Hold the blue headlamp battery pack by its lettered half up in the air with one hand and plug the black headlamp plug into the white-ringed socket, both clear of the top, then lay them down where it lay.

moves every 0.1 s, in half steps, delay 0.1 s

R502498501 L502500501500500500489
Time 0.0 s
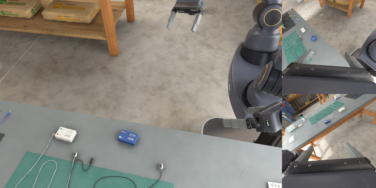C547 R536638464461559429425525561110e624561515 L564636351443566549580530553110e616554384

L488502501498502499500
L469504500495504496471
L444508497491508491500
L422514495486512487468
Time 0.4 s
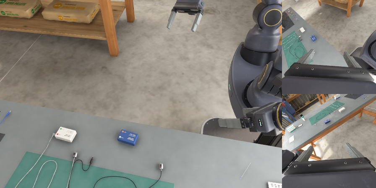C547 R536638464461559429425525561110e624560515 L559637351446568549581529550093e616554383

R501500498 L406518496485514486500
L405518498483514485485
L405518498482514487500
L403518497480512486486
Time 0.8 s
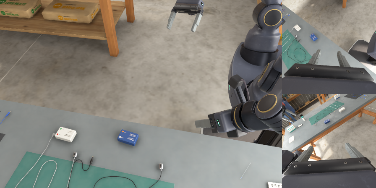C547 R536638464461559429425525561110e624560515 L539641350459579546589524538057e613555373

L404518495478512487500
L404518495475514488485
L404520495473512487500
L404522495469512487497
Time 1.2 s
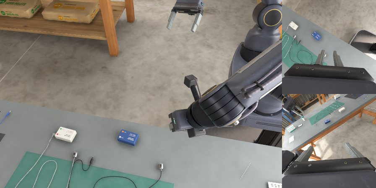C547 R536638464461559429425525561110e624560515 L519645349472589535595520525028e603559359

L406524496468512489500
L404524495466514488500
L407526494461514488500
L405526494458514490500
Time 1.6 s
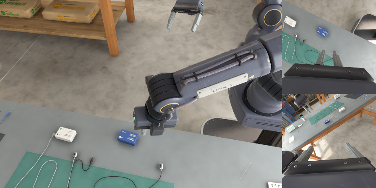C547 R536638464461559429425525561110e624560515 L498650348484597515598515511026e585568348

L407526494456512494500e398550512
L405528494453512495500e396556527
L405530494451514496500e397558543
L407530494448516497500
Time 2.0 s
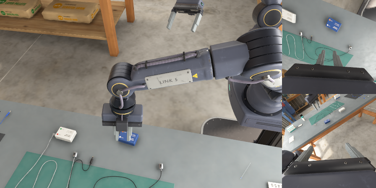C547 R536638464461559429425525561110e624561515 L477656347489598485599511497026e562579350

L407530494445516498500
L408530493445516498500
L413534491450514498500
L426540488458512499500
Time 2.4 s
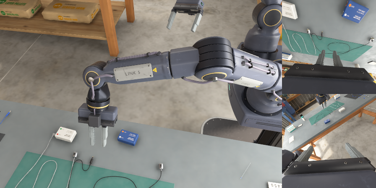C547 R536638464461559429425525561110e624561515 L457663346488586451598504483026e542593364

L445546484469510500500
L465552481478508500500
L481548480487504500500
L494540481
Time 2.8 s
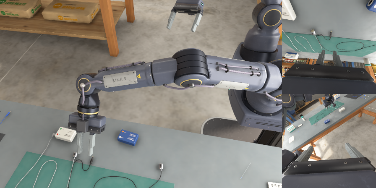C547 R536638464461559429425525561110e624561515 L446674343485575436597500477026e531609374

L500528487
L501514494
L501506498
hold
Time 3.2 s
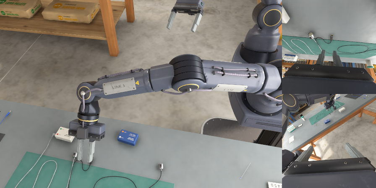C547 R536638464461559429425525561110e624561515 L445679341485574435597500476026e530614375

hold
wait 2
L504496500
hold
L504496500
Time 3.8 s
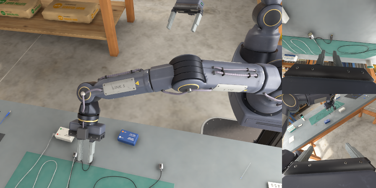C547 R536638464461559429425525561110e624561515 L445679341485574435597500476026e530614375

hold
hold
L504500502
L507506508
L508516515499498502500
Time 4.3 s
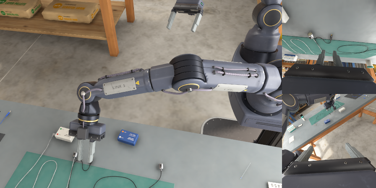C547 R536638464461559429425525561110e624561515 L445679341485574435597500476026e530614374

L512528521
L513536524
L510532520
L505526512500498500500
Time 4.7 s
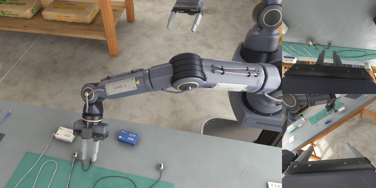C547 R536638464461559429425525561110e624561515 L447685345485574435597500477026e530614376

L505520504e495520497
L504514500
L503504499
hold
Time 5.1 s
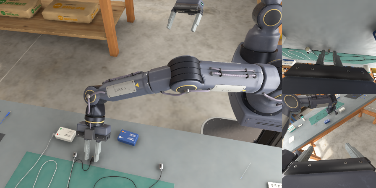C547 R536638464461559429425525561110e624560515 L448690347485574434598500478026e529617376

hold
L502498501500500500474
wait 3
L503498499
hold
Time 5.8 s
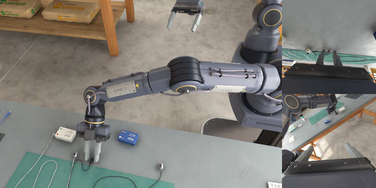C547 R536638464461559429425525561110e624560515 L448690347485574434598500478026e529617376

hold
hold
hold
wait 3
R492502494496498503496 L505484504
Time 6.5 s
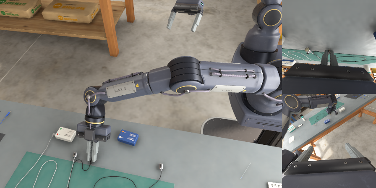C547 R536638464461559429425525561110e624560515 L448690346485574434598500478007e529617376

R479506483493496505488 L508468511504500500500
R465510472490494511500 L515454528514500498500
R453512464487492514490 L523448545528500494500
R451512460485490513500 L529456559542500492500
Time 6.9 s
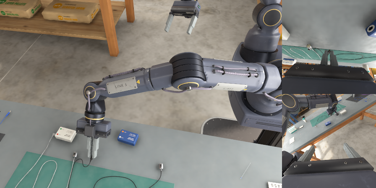C547 R531639461461554425422524558098e617562516 L449684349486577438598500478007e530612375

R449514459484490514492 L533468565553500488500
R451514460484492514500 L532474567555500487500
R451512460484492514492 L530476566557498488500
R452512461486492515500 L531476564557498488500
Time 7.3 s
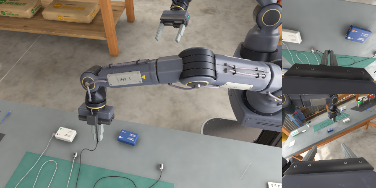C547 R520643452462541417416522549082e601569519 L455677363492594468598501478007e535603368

R451512460486490515492 L533476565558500486500
R451512463485490513500 L530474561557500488500
R451514463485492513492 L528474561557500488500
R450514462484492514500 L527474558557500488500e500532460
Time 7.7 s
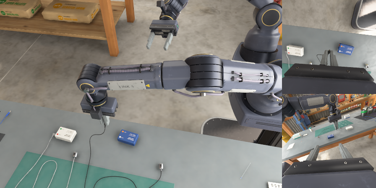C547 R509646444465529411410518541066e586579520 L461672376501600508598501479007e538603361

R451512460484492514492 L526476555558500486500
R451514463484492514500 L525476550558500486500
R454512462484490514492 L524476547557500488500
R451514463484490514500 L524476543557498488500
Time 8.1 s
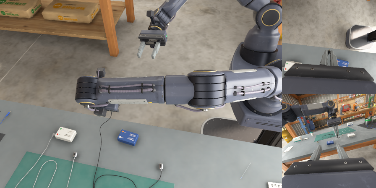C547 R498649435469515406406513533050e572593519 L466667388510588547598500479007e538609353

R451512463487492514493 L522474537557498488500
R453512464487492514500 L519474534557500488500
R456510463485492513496 L518476531556500490500
R458512464486492511500 L517478528556500490500
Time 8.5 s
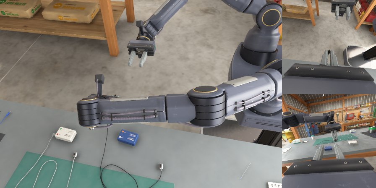C547 R488651428474503403404507526035e561608513 L470662395515564575598500480007e539618346

R465508463488494510496 L519478525556500490500
R471504464491496509500 L517478520557500488500
R480500463493498505500 L516476517554500489500
R489498468496500503500 L514480513547500490500e500568491
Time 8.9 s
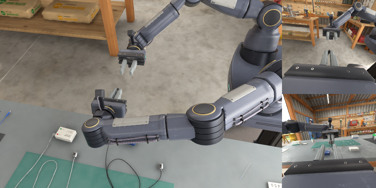C547 R479654419481492402402501519027e554621504 L473657401519522596598501480007e539630341

R496496476 L511484510538500492500
R498496486 L508490506524500496500
L506494505512500499500
R503498499 L505496504504500500500
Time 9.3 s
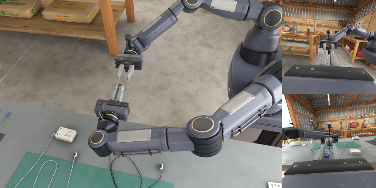C547 R476654413481490402402500519027e552624499 L475654402519493598598500480007e540641339

hold
hold
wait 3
R505496503 L503498504
hold
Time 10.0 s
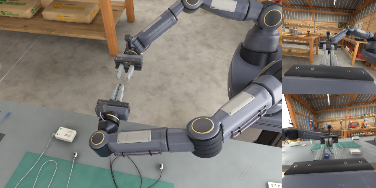C547 R476654413481490402402500519027e552624499 L475654403519491598598501481007e540642339

hold
hold
R501498494
R501498485 L504498502
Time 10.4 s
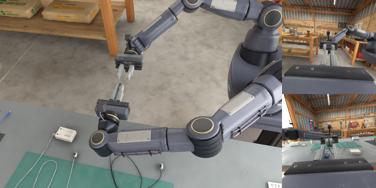C547 R477654413481490402402500519027e552624499 L475654403519491598598501480007e540642339

R500496473499500502500
R497496470
R498494472
R501494480
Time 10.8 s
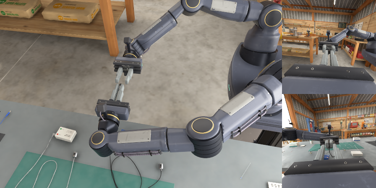C547 R476653407481490402402500519027e551625495 L475654403519491598598501481007e540642339

R501496489
R501498494
R502498496
hold
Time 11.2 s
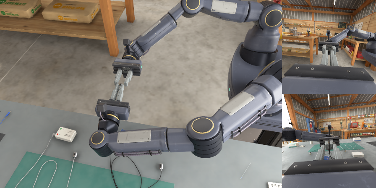C547 R475653404481490402402500519027e551626493 L475654403519491598598501480007e540642339

hold
R504498502500500500473
hold
hold
hold
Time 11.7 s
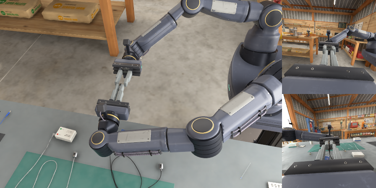C547 R475653404481490402402500519016e551626493 L475654403519491598598501481007e540642339

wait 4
L504498502500500500519
hold
hold
hold
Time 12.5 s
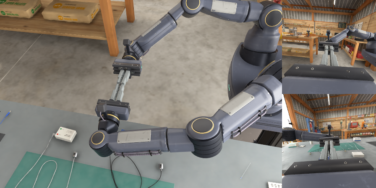C547 R475653404481490402402500519007e551626493 L475654403520491598598501480008e540642339

hold
hold
L503498495
L501498480
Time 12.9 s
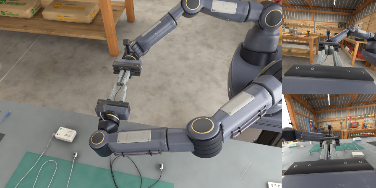C547 R475653404481490402402500519007e551626493 L475654403520491598598501480026e540642339

L503500466495490497509
L510504456486476493500
L518510451479464488516
L521516457476456486500
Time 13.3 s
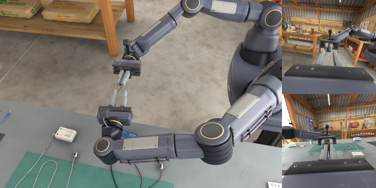C547 R475653404481490402402500519007e551626493 L476655395508497600600496492033e545639332

L519518465474454485507
L519518465471452486500e589430446
L519522465471452486505e584430461
L520524463474454485500
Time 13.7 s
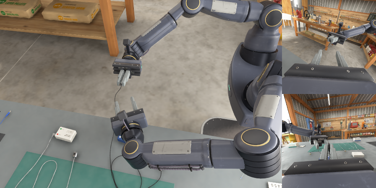C547 R475653404481490402402500519007e551626493 L479659387475517595595487528052e564624317

R502498501 L519526462474454485504
L516528459472452484500
L515530461472454484504
L515532461474454485500
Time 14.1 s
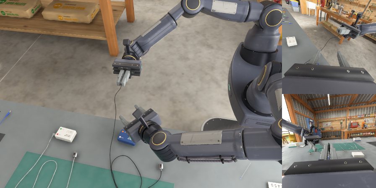C547 R475653404481490402402500519007e551626493 L483665379448538576578486560060e579608314

L516532459473454487504
L518534458471452486500
L517532461474456485500
L514526467479462488500
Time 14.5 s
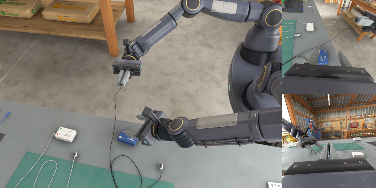C547 R475653404481490402402500519007e551626492 L486673370432557546552493585064e585595319

L510516476484474492500
L509508487491486496500
L504502495496494498500
hold
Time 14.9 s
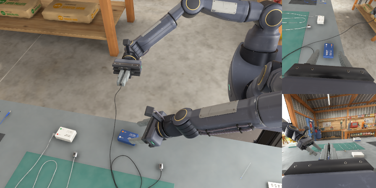C547 R475653404481490402402500519007e551626492 L487676365429564529537499593064e584588324

hold
hold
L496508505
L490520506499498502500
L482534509
